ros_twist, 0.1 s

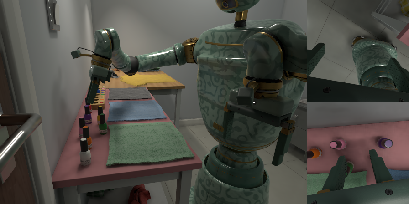R 613 -214 926, 33 -6 -94, -18 -98 0, 40. L 380 250 908, -1 0 -100, 0 -100 0, 110. Base. Camera 764 450 1132, -50 -80 -32, -85 53 2

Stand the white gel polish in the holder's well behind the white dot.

right_twist: {linear: {x: 0.069, y: 0.208, z: -0.002}, angular: {x: 0.09, y: 0.04, z: 0.11}}
right_gripper: {position: 0.040}
left_twist: {linear: {x: 0.000, y: 0.000, z: 0.000}, angular: {x: 0.00, y: 0.00, z: 0.00}}
left_gripper: {position: 0.110}
cmd_vel: {linear: {x: 0.000, y: 0.000}, angular: {z: 0.00}}
